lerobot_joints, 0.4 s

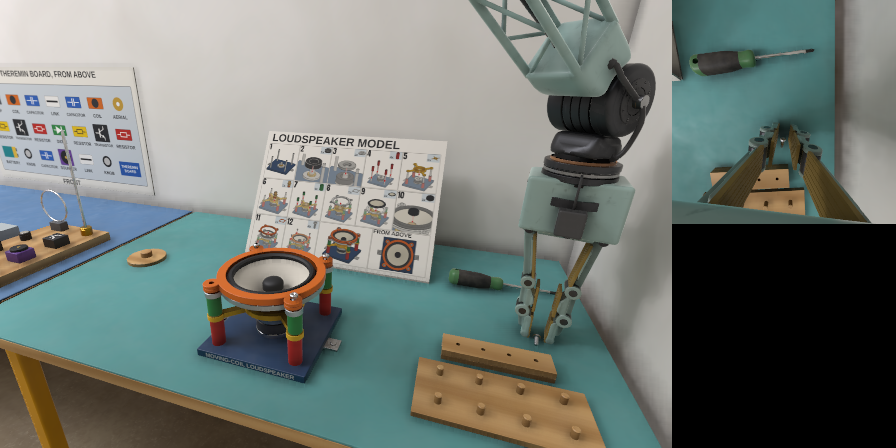R joints 49 56 70 0 55 -38, 661 -736 24, 0 0 -100, -21 -98 0, 21. Torso joints 19. Camera 96 -565 375, 89 27 -36, 30 -95 2
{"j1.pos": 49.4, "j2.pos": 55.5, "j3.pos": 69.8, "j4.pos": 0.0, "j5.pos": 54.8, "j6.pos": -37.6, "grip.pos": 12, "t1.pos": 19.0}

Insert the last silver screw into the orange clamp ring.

{"j1.pos": 49.4, "j2.pos": 55.4, "j3.pos": 70.1, "j4.pos": 0.1, "j5.pos": 54.7, "j6.pos": -37.6, "grip.pos": 0, "t1.pos": 19.0}
